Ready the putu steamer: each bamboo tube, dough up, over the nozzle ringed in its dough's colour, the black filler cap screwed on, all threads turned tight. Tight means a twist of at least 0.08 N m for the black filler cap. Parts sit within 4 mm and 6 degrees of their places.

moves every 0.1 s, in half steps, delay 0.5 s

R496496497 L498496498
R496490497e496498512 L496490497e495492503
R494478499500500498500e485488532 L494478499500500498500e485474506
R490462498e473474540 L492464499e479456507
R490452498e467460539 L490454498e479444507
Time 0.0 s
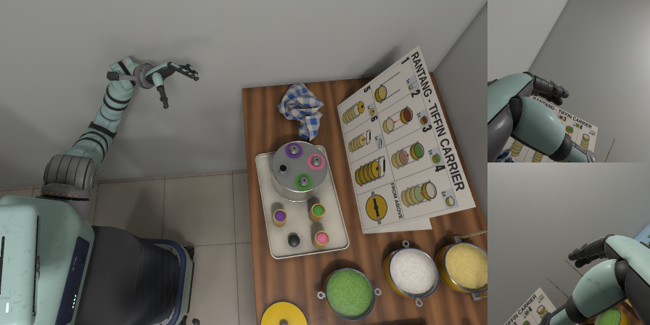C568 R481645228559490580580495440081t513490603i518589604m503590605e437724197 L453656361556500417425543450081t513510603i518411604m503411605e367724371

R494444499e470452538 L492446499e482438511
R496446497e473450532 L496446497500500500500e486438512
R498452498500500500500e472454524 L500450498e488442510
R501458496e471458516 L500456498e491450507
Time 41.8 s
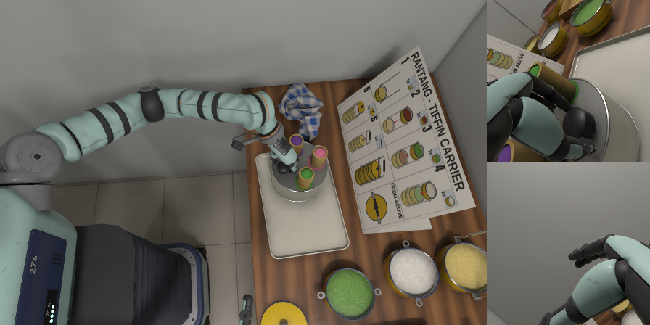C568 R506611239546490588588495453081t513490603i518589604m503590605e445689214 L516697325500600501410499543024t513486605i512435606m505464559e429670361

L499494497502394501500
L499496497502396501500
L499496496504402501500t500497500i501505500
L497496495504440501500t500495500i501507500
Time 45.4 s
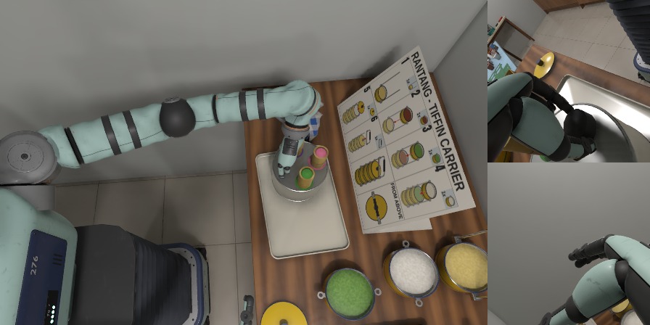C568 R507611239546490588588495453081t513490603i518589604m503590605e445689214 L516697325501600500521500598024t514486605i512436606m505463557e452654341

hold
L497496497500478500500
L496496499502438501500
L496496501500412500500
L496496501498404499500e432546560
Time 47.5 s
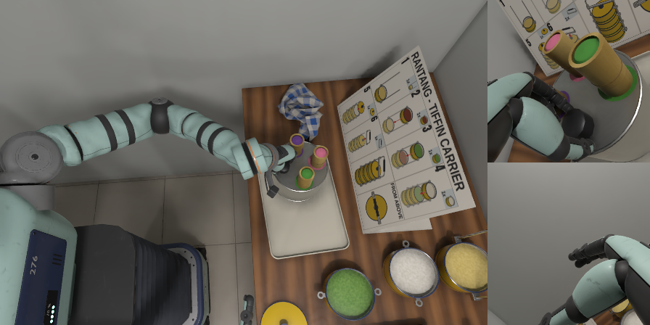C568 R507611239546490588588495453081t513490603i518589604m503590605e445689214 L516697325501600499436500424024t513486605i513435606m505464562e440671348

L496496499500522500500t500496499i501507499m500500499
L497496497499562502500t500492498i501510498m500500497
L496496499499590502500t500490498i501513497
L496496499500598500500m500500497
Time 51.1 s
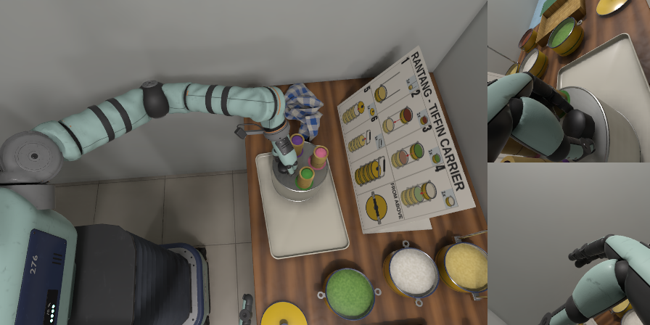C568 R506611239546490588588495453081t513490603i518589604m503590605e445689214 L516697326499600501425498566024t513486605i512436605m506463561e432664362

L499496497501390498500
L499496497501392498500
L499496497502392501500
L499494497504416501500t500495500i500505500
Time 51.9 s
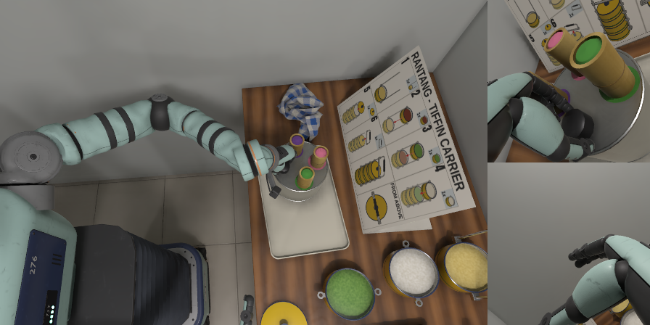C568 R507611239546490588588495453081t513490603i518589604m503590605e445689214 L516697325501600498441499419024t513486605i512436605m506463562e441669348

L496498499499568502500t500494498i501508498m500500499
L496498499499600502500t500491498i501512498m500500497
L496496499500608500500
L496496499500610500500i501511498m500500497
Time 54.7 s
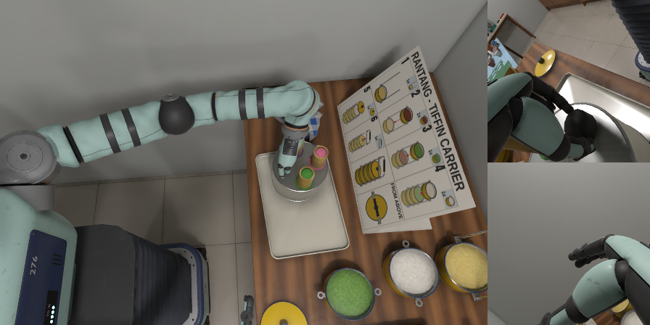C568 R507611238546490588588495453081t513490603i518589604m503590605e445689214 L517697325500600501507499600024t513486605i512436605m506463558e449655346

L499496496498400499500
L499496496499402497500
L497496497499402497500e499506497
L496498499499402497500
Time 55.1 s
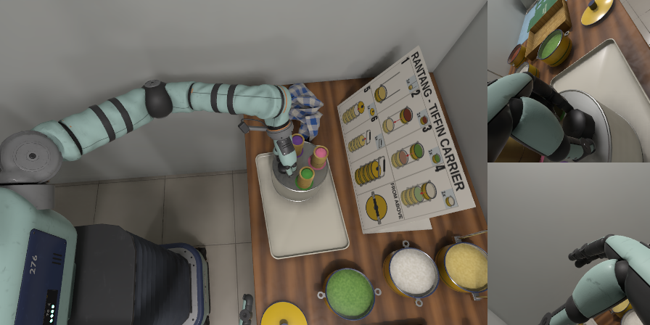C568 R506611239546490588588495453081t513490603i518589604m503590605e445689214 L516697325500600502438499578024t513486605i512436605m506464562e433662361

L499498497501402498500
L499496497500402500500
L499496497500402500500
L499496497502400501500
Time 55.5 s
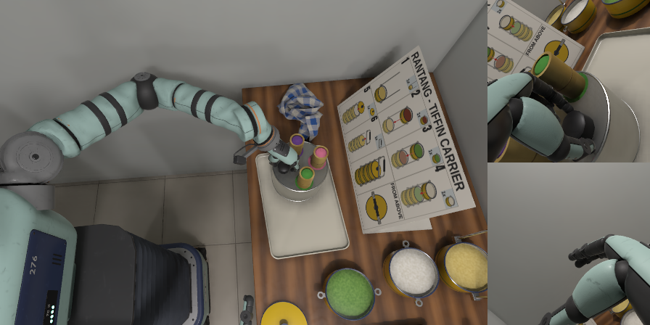C568 R507611239546490588588495453081t513490603i518589604m503590605e445689214 L516697325500600500401499514024t513486605i512436605m506463562e429662365

L499496497502400501500
L497496497504408501500t499497500i500503500
L497496497503444503500t499495500i500505500
L497496497501480503500t500495500i500505500
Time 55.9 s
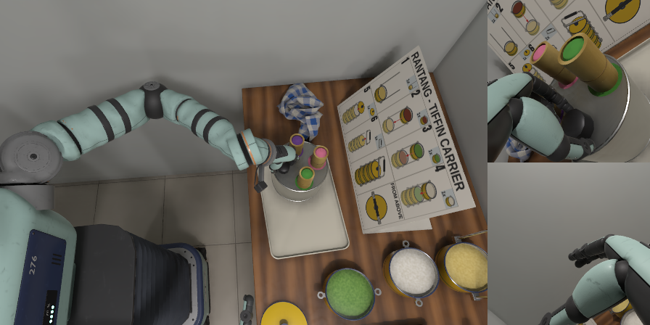C568 R507611239546490588588495453081t513490603i518589604m503590605e445689214 L516697325501600499424500435024t513486605i512436605m506463562e437664356

Lt500495500i500499500
L496496499502506501500t500499500i500502500
L497498497502540501500t500495499i501507499
L496498499500578500500t501492498i502511498m500500497
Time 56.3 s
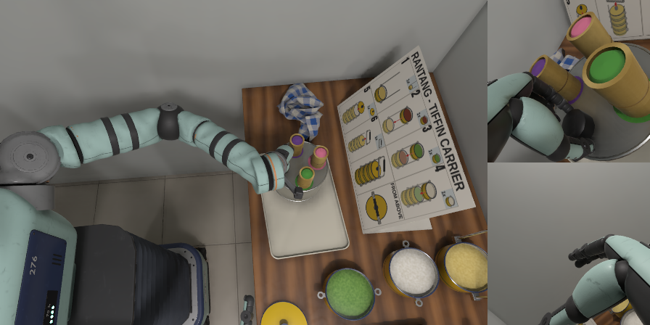C568 R507611238546490588588495453081t513490603i518589604m503590605e445689214 L516697325501600500467500406021t512484605i512438605m506463562e446666343

L496496499500596500500t501490497i502512497
L496496499500600500500t500490498i501513498
L498496499500600500500m500500497
L499496497500600500500
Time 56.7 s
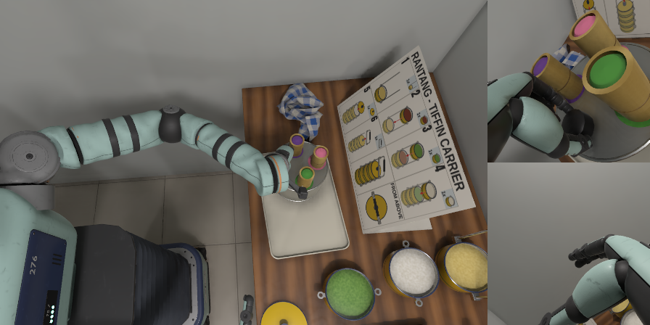C568 R507611238546490588588495453081t513490603i518589604m503590605e445689214 L516697325500600501457501410017t513481605i512438606m506463562e444666345

L498496499497600501500m500500497
L496496499497600501500
L498496499498598499500i502511497m500500498
L498496499498598499500
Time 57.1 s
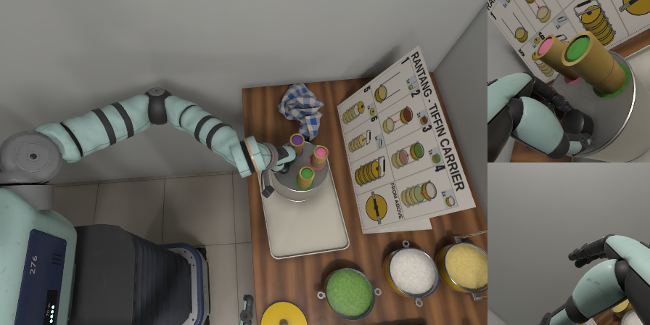C568 R507611239546490588588495453081t513490603i518589604m503590605e445689214 L516697325500600501407500463016t513480604i512440606m506463558e434665359

L498496499497598501500m500500498
L501496498499598502500
L501496498500600500500
L499496497497600501500i501510498m500499499
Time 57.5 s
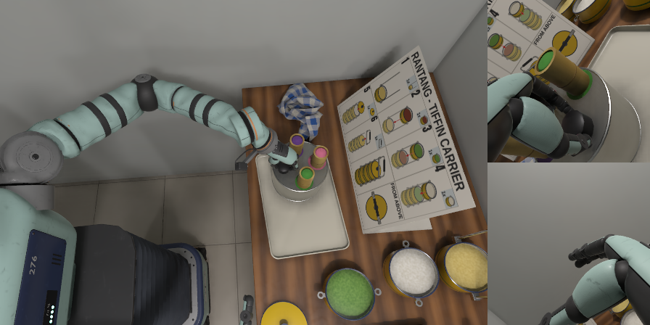C568 R507611239546490588588495453081t513490603i518589604m503590605e445689214 L516697325500600501407499537016t513481605i512441606m506463555e429662365

L499496497499600502500
L499496496500592500500t499491498i501508498
L499496496500556500500t499497499i500503499
L497496495502520501500t499501500i500499500m500501501
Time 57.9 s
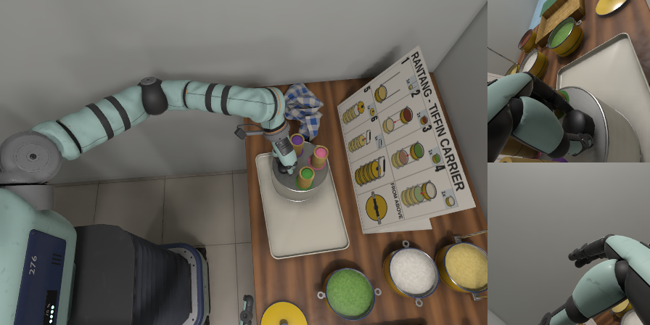C568 R506611239546490588588495453081t513490603i518589604m503590605e445689214 L516697325501600501458499591016t514481605i513441605m506463553e437660358

Lt499501500
Lt499502500i500498500
Lt499502500i500498500
Lt499504500i500496500
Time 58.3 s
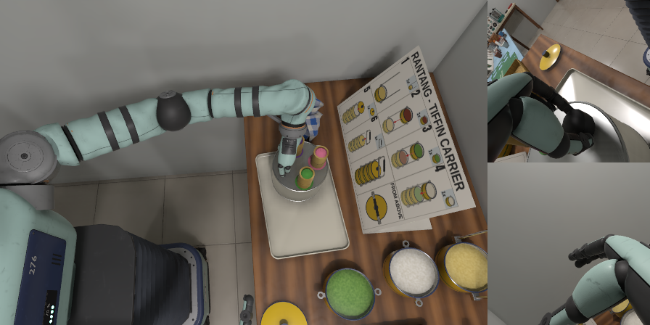C568 R507611239546490588588495453081t513490603i518589604m503590605e445689214 L516697326501600499518500598017t515481605i513440605m506462553e451653343

Li500498500
Lm500500502
L496496499500474500500m500500505
L496496499500430500500t499500500m500500505
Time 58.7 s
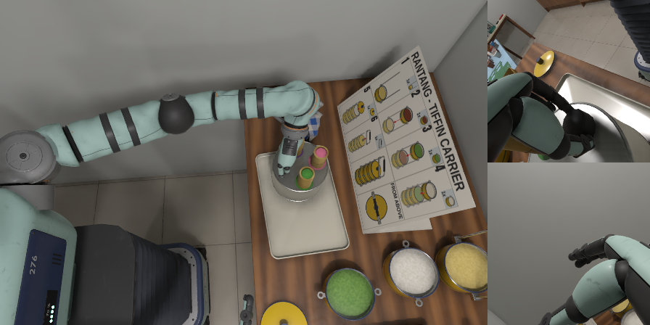C568 R507611239546490588588495453081t513490603i518589604m503590605e445689214 L516698325501600500520500598021t514484605i513438605m506463554e451653342

L496496499500402500500m500500505
L496496501498392499500m499500504
L496496499497390497500
L497496497499390497500e446510546
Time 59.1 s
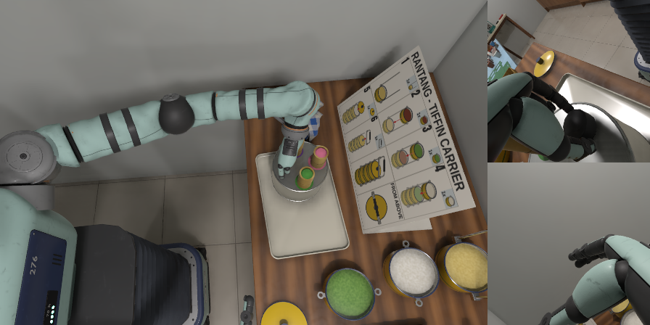C568 R507611238546490588588495453081t513490603i518589604m503590605e445689214 L516697325500600501512499599024t514487605i513436605m506464556e450654345

L497496495499392497500m500500501
L499496496499392497500
L499496497499392497500
L499496497499392497500
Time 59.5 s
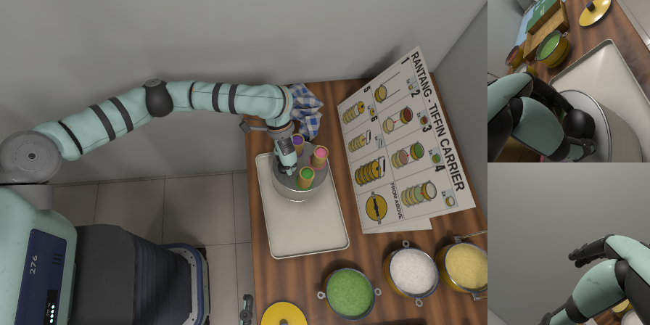C568 R506611239546490588588495453081t513490603i518589604m503590605e445689214 L516697326499600502430498571024t513487605i513436605m505464562e433660362

L499496497501392498500
L499496497503392499500
L499496497502390501500
L497496497502390501500
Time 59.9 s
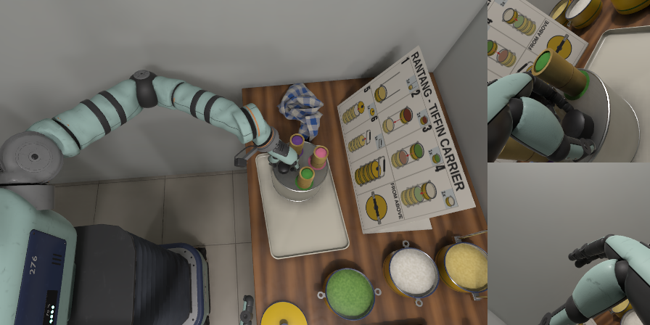C568 R507611239546490588588495453081t513490603i518589604m503590605e445689214 L516697325499600500400499506024t513487605i513436605m505464562e430660365

L497494495504416499500t500494500i500505500
L499494496504462501500
L496496499502490501500t500494500i500505500
L496496499502498501500t500498500i500501500
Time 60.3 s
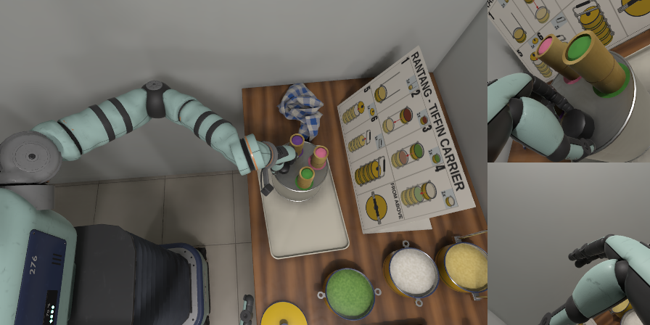C568 R507611239546490588588495453081t513490603i518589604m503590605e445689214 L516698325500600498436499423024t513487605i513436605m505464562e439662355

L496498499501524503500t500496499i500504499
L497498497499568502500t500492498i501508498m500500498
L496496499500598500500t500490498i501511498m500500497
L496496499500608500500
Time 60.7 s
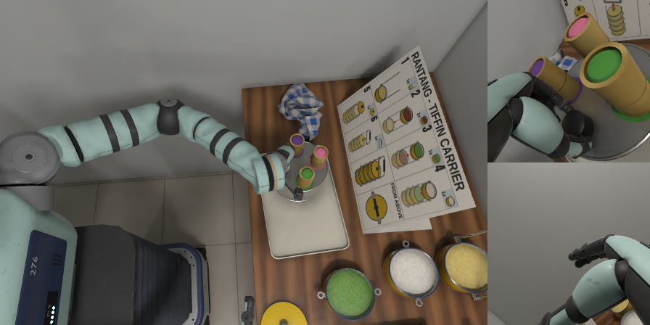C568 R507611238546490588588495453081t513490603i518589604m503590605e445689214 L516697325501600500460500408018t513482605i513439605m505464562e445662347

L496496499500610500500t500491498i501512498m500500497
L498496499498610499500
L498496499498610499500m500500497
L498496499498608499500
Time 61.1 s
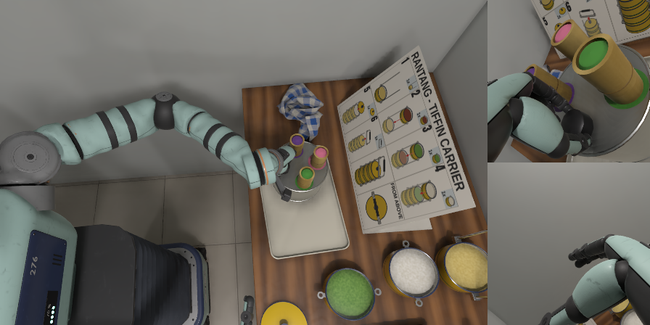C568 R507611239546490588588495453081t513490603i518589604m503590605e445689214 L516698325499600501418500442015t513480604i513440605m505464560e439663355

L498496499498608499500
L500496500498610499500t501490498m500500498
L500496500498610499500
L499496497498608499500
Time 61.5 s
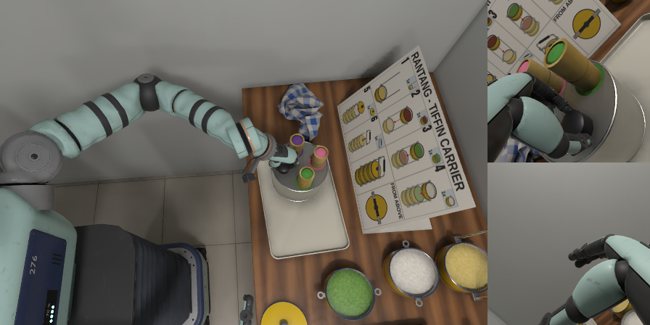C568 R507611239546490588588495453081t513490603i518589604m503590605e445689214 L516698325499600501401499512015t513480604i512440605m505464557e430660365

L499496497499608502500t499489498m500499498
L499496496499610502500
L499496496500584500500t499495499i501505499m500500499
L497496495502540501500t500501500i500501500m500501501
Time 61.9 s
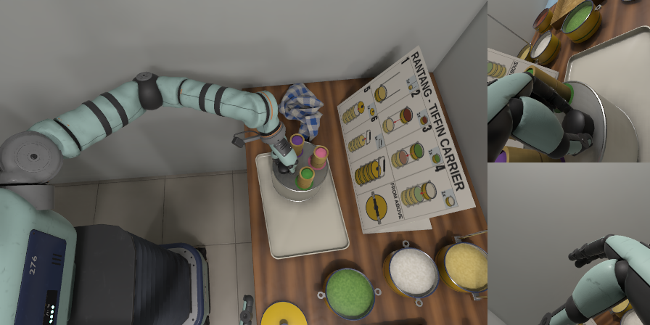C568 R507611239546490588588495453081t513490603i518589604m503590605e445689214 L516698325500600501442499581015t514480605i512441605m505464555e434660361

L497496497502510501500i500499500
Lt499501500i500498500
Lt499501500i500497500
Lt499503500i500497500
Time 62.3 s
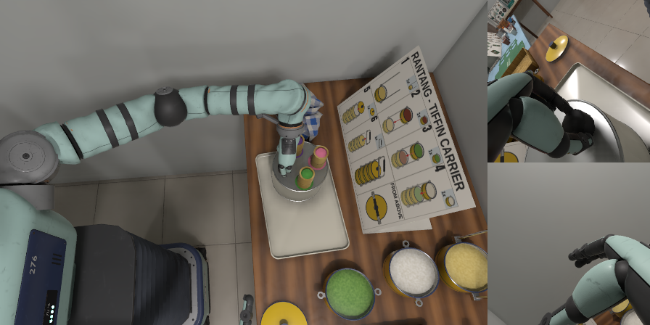C568 R507611239546490588588495453081t513490603i518589604m503590605e445689214 L516698325500600500516500599016t515481605i513441605m505463553e450654345

Lt500504500i500497500
Lt499503500m500500502
Lm500500505
L497496497500478500500m500500505
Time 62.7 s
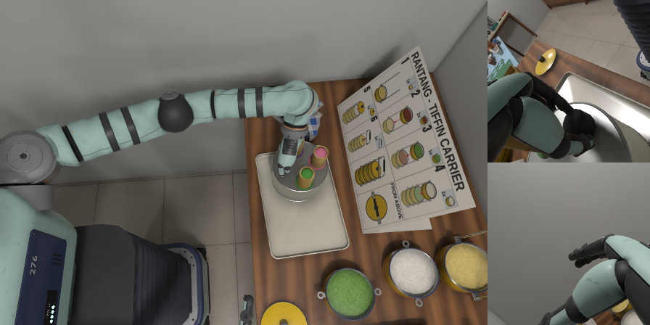C568 R507611239546490588588495453081t513490603i518589604m503590605e445689214 L516698325500600500517500598019t515483605i513438605m505464554e451653343

L497496497500438500500t499500500m500500505
L496496501501412498500
L496496501499404497500m500499502
L496496499498404499500
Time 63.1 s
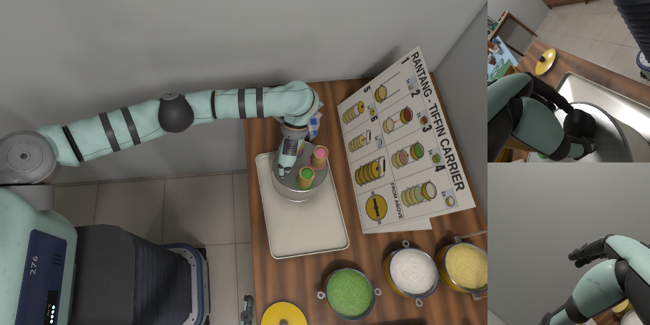C568 R507611239546490588588495453081t513490603i518589604m503590605e445689214 L516698325500600500517500598024t514486605i512436605m505464556e451653343

L497496497498404499500m500500501
L497496495499404497500m500500501e462498534
L499496497499404497500
L499496497499404497500
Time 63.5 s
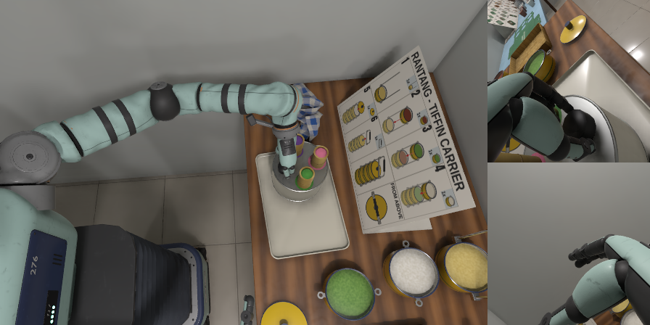C568 R506611239546490588588495453081t513490603i518589604m503590605e445689214 L516698325500600501452499587024t513486605i513435605m505464561e438659358

L497496497499404497500
L497496497501404498500
L499496497501404498500
L499494497501402498500
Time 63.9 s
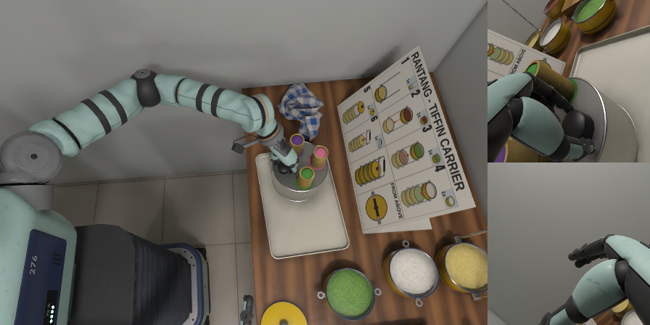C568 R507611239546490588588495453081t513490603i518589604m503590605e445689214 L516698325499600501409499541024t513486605i513435605m505464562e429658366

L499496497502402501500
L499496497502404501500
L499496497502404501500
L497494495502426501500t500494500i500505500
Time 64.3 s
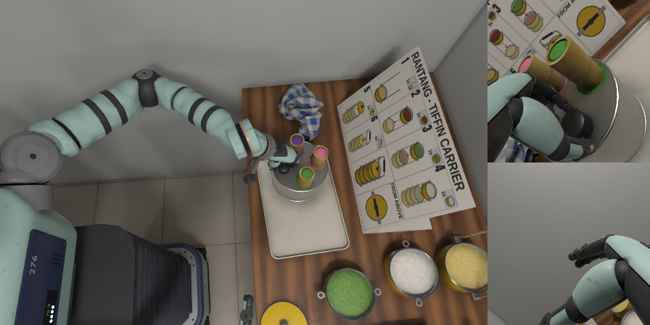C568 R507611239546490588588495453081t513490603i518589604m503590605e445689214 L516698325500600499408500460024t513486605i513435605m505463562e433658363

L497494495504464501500
Lt499494500i500506500
L496496501499498502500t499498499i500503499
L496496499499522502500t500495499i501507499m500500499
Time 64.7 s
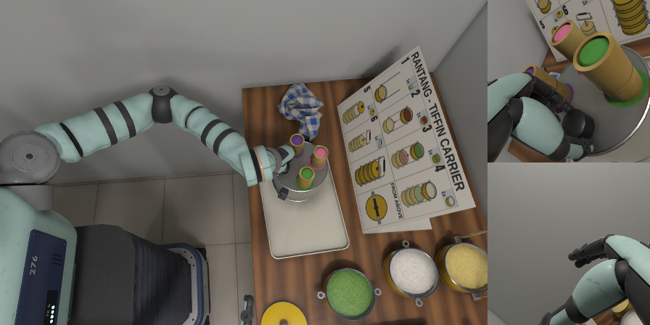C568 R507611239546490588588495453081t513490603i518589604m503590605e445689214 L516698325501600499452500412024t513486605i513435605m505463562e444660350

L496498499500562500500t500491498i501510498m500500497
L496498499500590500500t500491498
L496496499500598500500t500489497i501511497m500500497
L496496499500600500500t501488497i502513497m500500497
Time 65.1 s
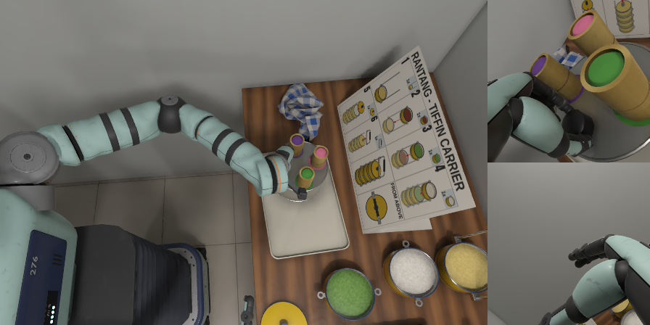C568 R507611239546490588588495453081t513490603i518589604m503590605e445689214 L516697325500600500467500406018t513481605i513439606m505463562e447659346

L498496499500602500500t501487496i502515496
L498496499500600500500t500486496i502516496m500500497
L498496499498600499500
L498496499498590499500m500500498
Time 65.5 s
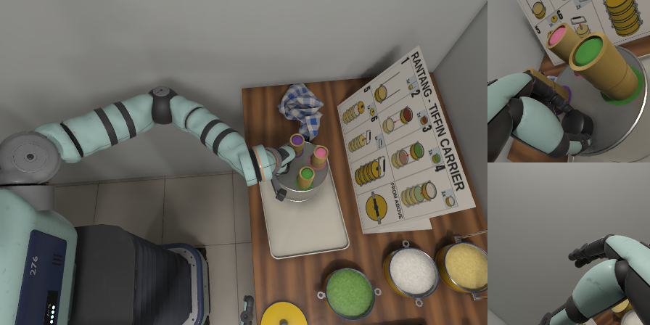C568 R507611239546490588588495453081t513490603i518589604m503590605e445689214 L516698325500600500420500440016t513480604i513440605m505463559e438661357

L498496499499570497500m500500498
L500496500498556499500
L500496500498552499500
L499494497500552500500t499485496i502514496m500499499
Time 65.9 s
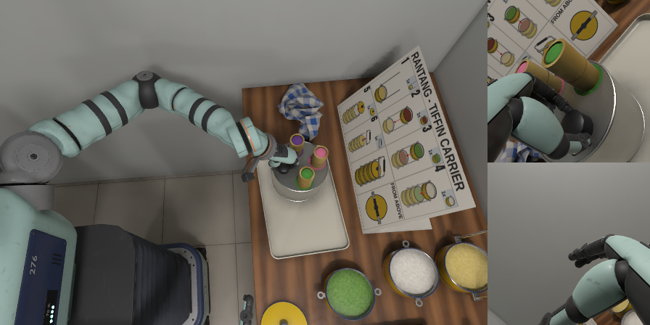C568 R507611239546490588588495453081t513490603i518589604m503590605e445689214 L516698325499600501401499513015t513480604i513441605m505463556e430659366

L499496497500552500500
L499496497500554500500
L499494497500554500500
L499494496500540500500
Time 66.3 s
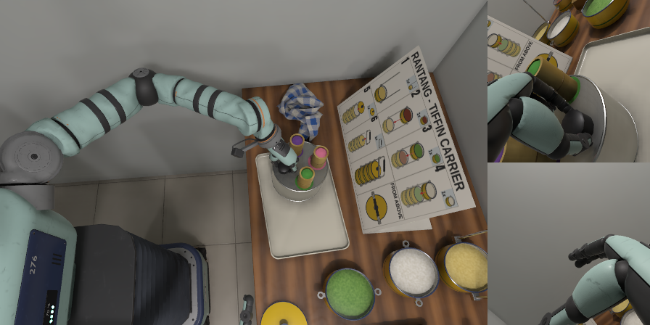C568 R507611239546490588588495453081t513490603i518589604m503590605e445689214 L516698325500600500418500557015t515480604i513441605m505463554e430659366

L499496496500518500500
Lt495485496m500500499
L497494497
Lt494485496
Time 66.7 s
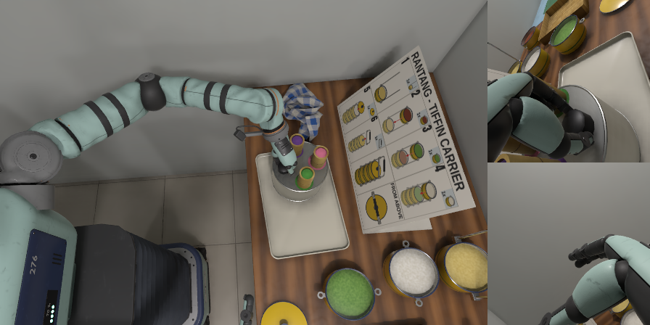C568 R507611239546490588588495453081t513490603i518589604m503590605e445689214 L516698325501600500450500587016t517480604i512441605m505462553e435659361

L499496496500502500500
hold
Lt493485496
L499496497500504500500
L499496497500512500500
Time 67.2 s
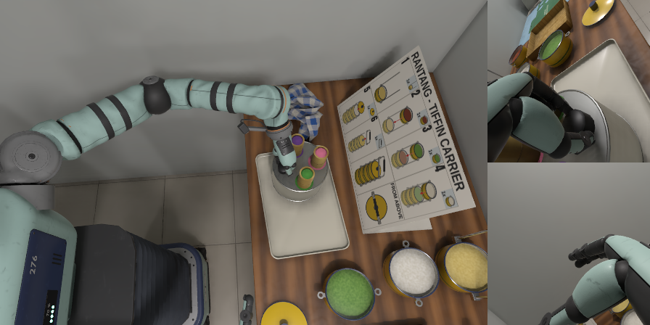C568 R507611239546490588588495453081t513490603i518589604m503590605e445689214 L516698325501600500454500589016t517480604i512441605m505462552e436659360

L499496497500520500500
L499496497500522500500
L499496497500516500500t492485496i503514497
hold
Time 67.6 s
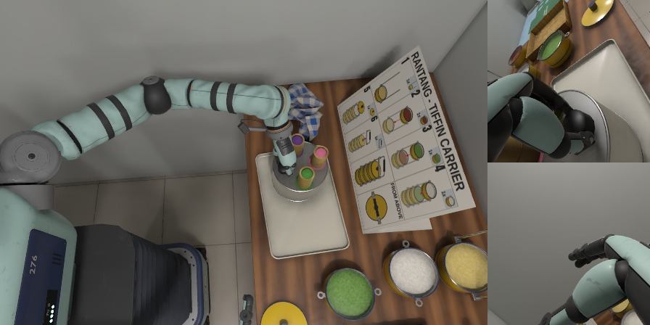C568 R507611239546490588588495453081t513490603i518589604m503590605e445689214 L516698325501600500455500589016t516480604i512441605m505462552e436659360

hold
L499496497502502501500
hold
L497496497500502500500
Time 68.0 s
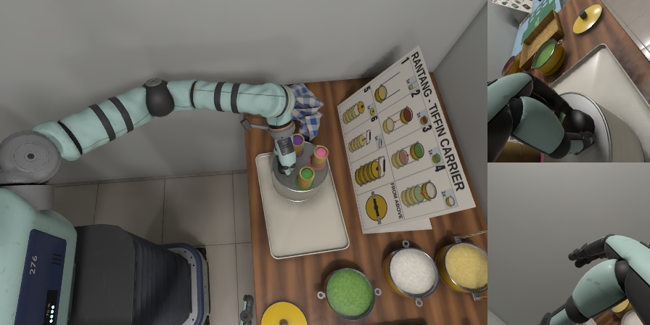C568 R507611239546490588588495453081t513490603i518589604m503590605e445689214 L516698325501600500466500594016t517480604i512441605m505462552e439659357

Lt495492498i501508498
L499496497500500500500t501500500i500499500
Lt500501500
Lt500501500i501498500
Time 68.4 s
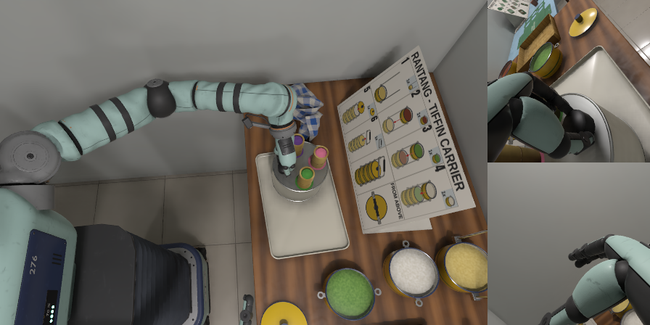C568 R507611239546490588588495453081t513490603i518589604m503590605e445689214 L516698325500600500468500595016t516481604i512441605m505462552e439658357

L497490497t499502500i500498500
L497480497t499502500i500497500
L498464499t498505500i500495500m500501504
L498444499t497504500m500501505
L495428496501498498500i500497500m500500506
L490422497499496496500t498501500m500500505
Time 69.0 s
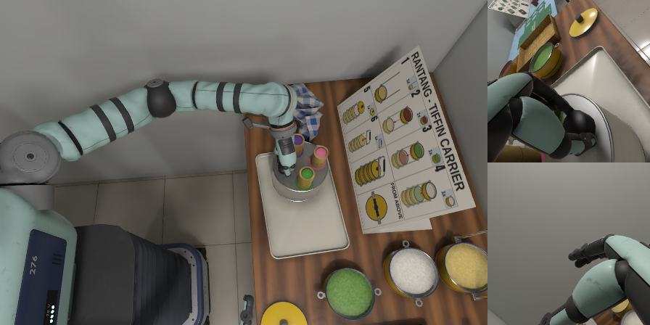C568 R507611239546490588588495453081t513490603i518589604m503590605e445689214 L516698325500600500467500595019t517483605i513439605m505462552e439658357

L482428496497490491500t498505500i500495500m500500505
L470440495494478486500t499510500i500490500
L458454495492468479500
L449464496490462472500i500495500
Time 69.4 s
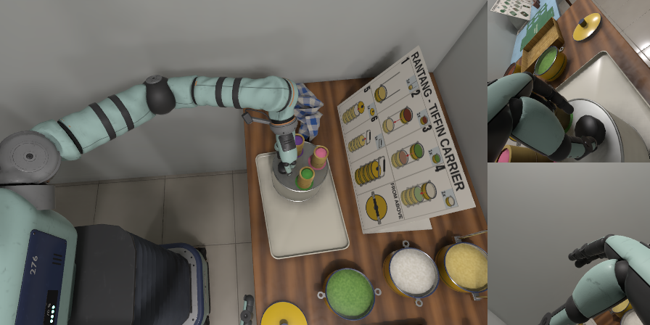C568 R507611239546490588588495453081t513490603i518589604m503590605e445689214 L516689325500600500467500595025t515487605i513435605m505463556e439653359

L445468495489458469500t500502500
L444470491489456469500
L445470489489458469500
L445470489489458469500
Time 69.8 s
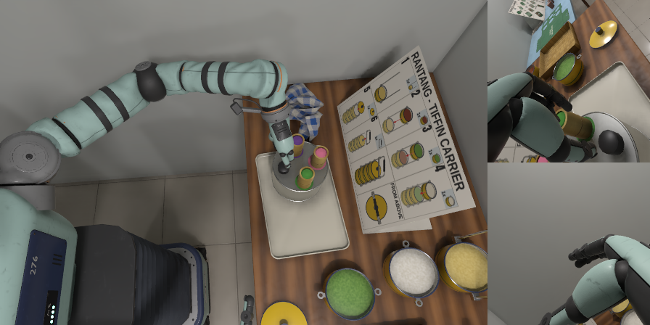C568 R507611239546490588588495453081t513490603i518589604m503590605e445689214 L512674325510599499456506589036t513494605i512427605m505463562e429650368

L447472489488460471500e441512515
L453476489490464474500
L464480493492470479500
L476484497494478486500
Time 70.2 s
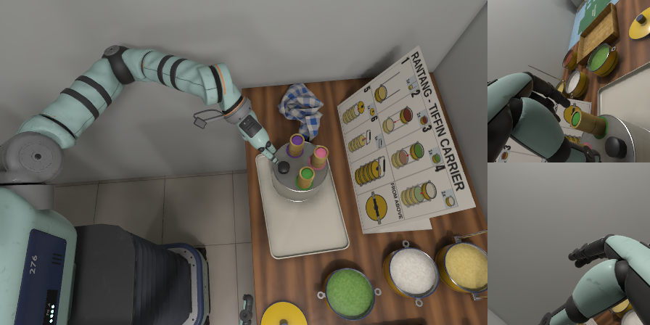C568 R506611239546490588588495453081t513490603i518589604m503590605e445689214 L501668324534594499433525570041t513497605i512424605m505463562e409648379

L486492498499488491500
hold
L498496499
hold
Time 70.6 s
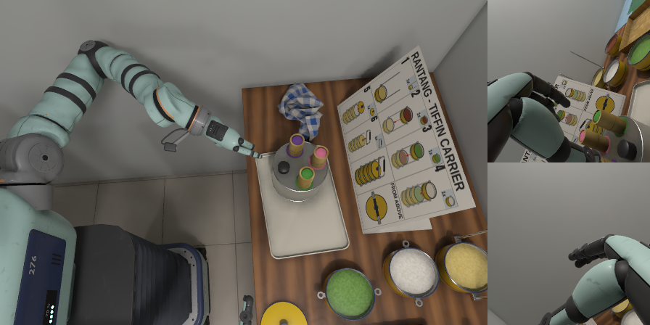C568 R506611239546490588588495453081t513490603i518589604m503590605e445689214 L490661322554584505423547544041t513497605i513424605m505463562e399652381

hold
hold
hold
L499498497
